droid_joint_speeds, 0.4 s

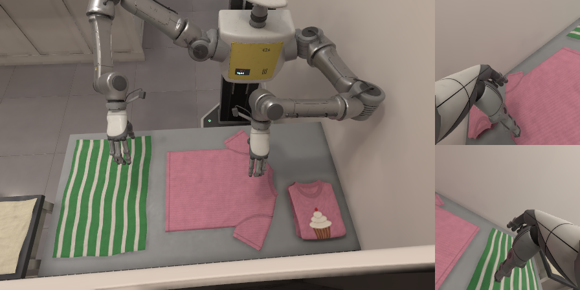R joints 14 131 -43 116 -16 3 143, 533 -502 1047, 27 7 -96, 96 -5 26, 104, tips 9 -10 133, 25 112 135, 7 113 135, -11 113 131. L joints 97 35 -66 99 -114 93 -98, 576 -53 1024, 0 0 -100, -100 0 0, 104, tips 9 10 133, 25 -112 135, 6 -113 135, -11 -113 131. Torso joints 628. Base. Camera 924 -218 1844, -44 4 -89, 4 100 3

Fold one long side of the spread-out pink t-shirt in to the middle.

[0.60, -0.73, -0.23, -0.10, 1.33, -0.94, -1.43, 0.00, 0.000, 0.000, 0.000, 0.000, 0.000, 0.000, 0.000, 0.000, 0.000, 0.000, 0.000, 0.000, 0.00, 0.00, 0.00, 0.00, 0.00, 0.00, 0.00, 0.00, 0.000, 0.000, 0.000, 0.000, 0.000, 0.000, 0.000, 0.000, 0.000, 0.000, 0.000, 0.000, 0.001, 0.000, 0.000, 0.000]
